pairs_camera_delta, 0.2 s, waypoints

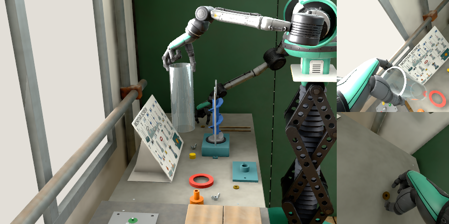R 196 56 2201, 5 95 32, -87 -12 47, 26, tips 15 18 124, 15 75 125, 6 43 74, -10 40 66, -21 39 59. L 46 -165 1424, 4 95 32, 91 9 -40, 81, tips 15 2 125, 24 -94 125, 6 -94 125, -10 -42 56, -22 -42 51. Base. Camera 795, -5 -95 -32

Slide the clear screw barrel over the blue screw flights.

R: position x=+0 y=+0 z=+0 rotation rx=+0.0 ry=+0.0 rz=+0.1 thumb thumb_x=+0 thumb_y=+0 thumb_z=+0 index index_x=+0 index_y=+0 index_z=+0 middle middle_x=+0 middle_y=+0 middle_z=+0 ring ring_x=+0 ring_y=+0 ring_z=+0 little little_x=-1 little_y=+0 little_z=+0 | L: position x=+38 y=-83 z=+22 rotation rx=+0.1 ry=+1.0 rz=-0.1 grip=-15 thumb thumb_x=+0 thumb_y=-32 thumb_z=+0 index index_x=-1 index_y=+20 index_z=+0 middle middle_x=+0 middle_y=+20 middle_z=-2 ring ring_x=+0 ring_y=-1 ring_z=-1 little little_x=+0 little_y=+0 little_z=+0 | base forward=-1 left=+0 turn_left=+0.0
